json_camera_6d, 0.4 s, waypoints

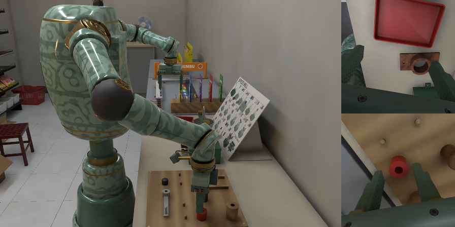R 90 267 871, 0 94 34, 22 -33 92, 44. L 0 -137 1511, 0 94 34, 98 7 -20, 98. Base. Camera 1431, 0 -94 -34
{"right": {"position": [0.090, 0.267, 0.871], "rotation": [-0.976, -0.075, 0.205, 0.218, -0.334, 0.917], "gripper": 0.044}, "left": {"position": [0.000, -0.137, 1.511], "rotation": [0.212, -0.336, 0.918, 0.977, 0.072, -0.199], "gripper": 0.098}, "base": [0.000, 0.000, 0.000]}

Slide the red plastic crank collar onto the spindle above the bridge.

{"right": {"position": [0.095, 0.298, 0.882], "rotation": [-0.976, -0.074, 0.206, 0.219, -0.332, 0.918], "gripper": 0.044}, "left": {"position": [0.000, -0.136, 1.511], "rotation": [0.212, -0.336, 0.918, 0.977, 0.073, -0.199], "gripper": 0.098}, "base": [0.000, 0.000, 0.000]}
